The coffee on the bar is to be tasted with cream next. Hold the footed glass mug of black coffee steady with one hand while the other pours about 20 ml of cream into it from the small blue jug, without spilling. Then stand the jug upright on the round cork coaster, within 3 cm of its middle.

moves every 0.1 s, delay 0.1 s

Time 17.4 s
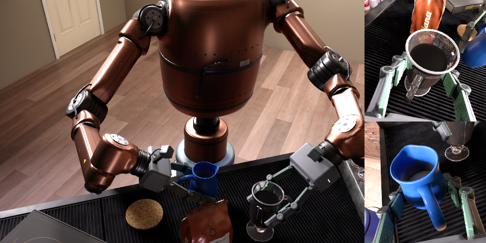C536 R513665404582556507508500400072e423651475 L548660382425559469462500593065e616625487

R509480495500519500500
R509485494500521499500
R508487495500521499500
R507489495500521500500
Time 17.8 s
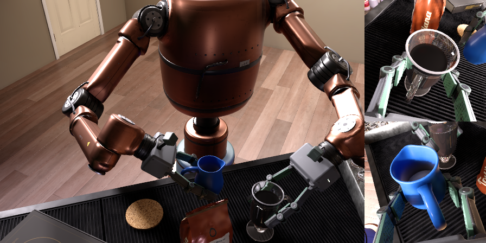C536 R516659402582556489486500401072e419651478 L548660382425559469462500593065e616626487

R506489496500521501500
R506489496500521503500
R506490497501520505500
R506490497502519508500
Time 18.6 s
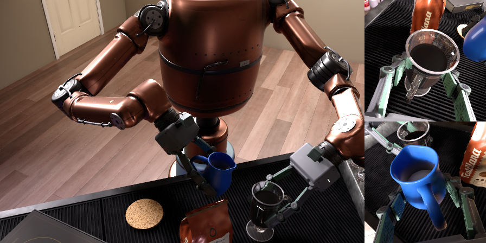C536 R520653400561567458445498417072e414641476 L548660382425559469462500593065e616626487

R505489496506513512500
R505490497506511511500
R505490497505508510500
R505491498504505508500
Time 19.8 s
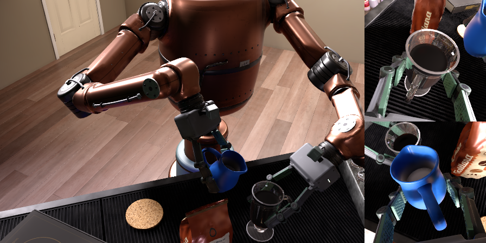C536 R523648397539581456432493427072e426628461 L548660382425559469462500593065e616626487

R501497500502500504500
R503495499504500507500
R505495498505500509500
R508494496507500512500
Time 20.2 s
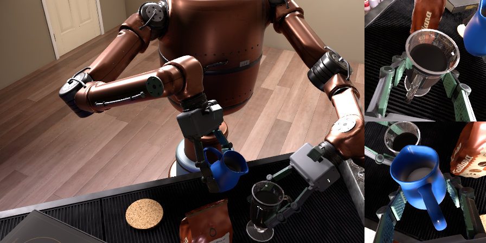C536 R524647397536583458432493427072e428627459 L548660382425559469462500593065e616626487

R510494494509500515500
R511493494510500517500
R510492495511500518500
R508492497510500518500
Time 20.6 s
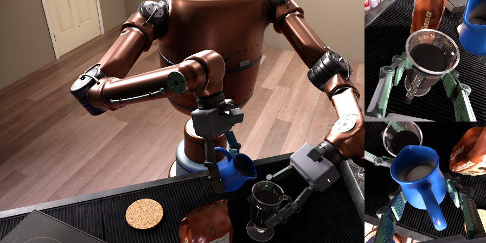C536 R527646395520593468434489426072e439620452 L548660382425559469462500593065e616626487

R506493498510500517500e541466484
R505493498510500516500e535463488
R503493498509500515500e533461490
R503492499508500513500e530465493
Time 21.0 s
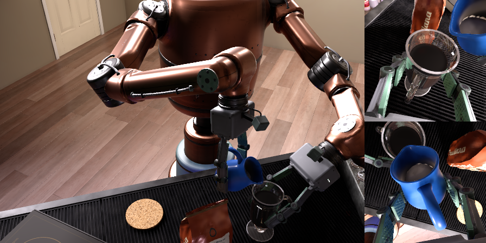C536 R529644394502598480436486424072e453609446 L548660382425559469462500593065e616626487

R502493499507500512500e528468495
R501493500506500510500e524473497
R501494500505500508500e521478498
R501494500503500507500e517483499
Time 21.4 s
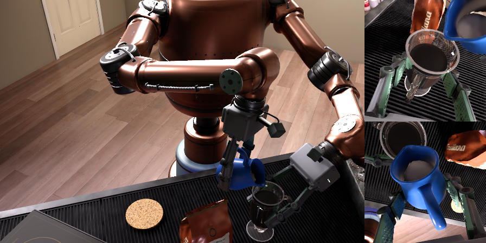C536 R529642393488599489438484423072e463598443 L548660382425559469462500593065e616626487

R501494500503500506500e515485500
R501495500502500505500e513486500
R501494500502500504500e512486500
R500495501502500504500e512487500
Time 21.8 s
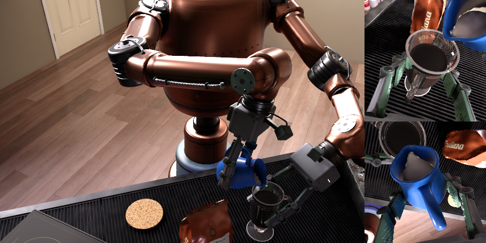C536 R530641393482598492439483422072e469593443 L548660382425558469462500593065e616625487

R500495500502500504500e510488500
R501496500502500504500e512489501
R501496500502500503500e511489501 Le500500501
R501496501502500503500e510489501
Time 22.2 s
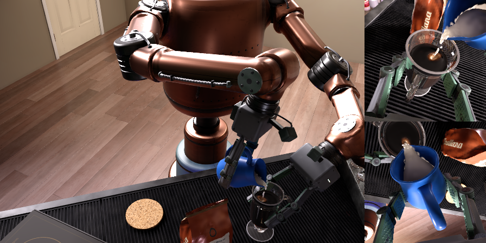C536 R530640393478597495440482422072e472589443 L548660382425559469462500593065e616626487

R500496500502500502500e508490501
hold
R500498500
hold
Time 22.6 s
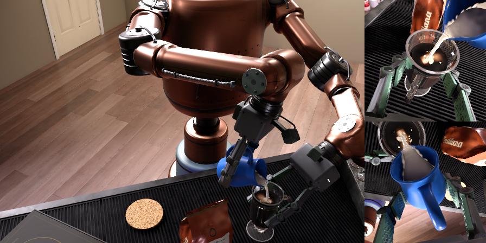C536 R530639393475597497441482421072e475586444 L548660382425559469462500593065e616626487

hold
hold
hold
hold
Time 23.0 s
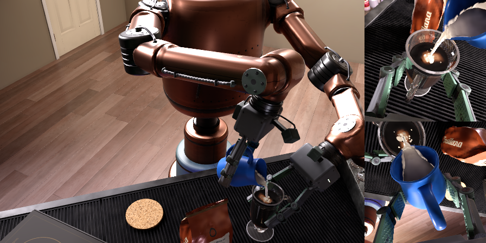C536 R530639393475597497441482421072e475586444 L548660382425559469462500593065e616626487

hold
hold
hold
R500500500499500499500
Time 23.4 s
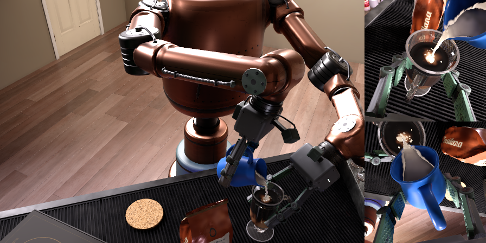C536 R530639393475597497441482421072e475586444 L548660382425559469462500593065e616626487

R500502501497500496500e486499500
R500504501495500493500e476496501
R499506501494500490500e468499501
R499506501494500489500e466502502
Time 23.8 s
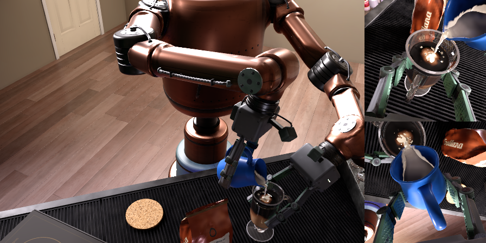C536 R530640393479598493440482422072e472585444 L548660382425558469462500593065e616626487

R499506501494500488500
R499504501494500490500
R499503502495500492500
R499501501497500495500
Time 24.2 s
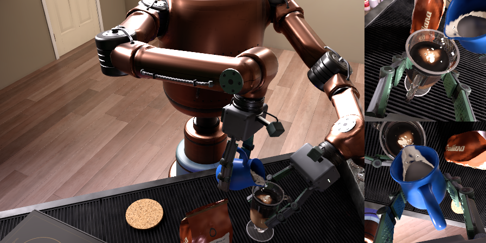C536 R529643393490599487438484423072e461587444 L548660382425559469462500593065e616626487

R500500501
hold
hold
hold
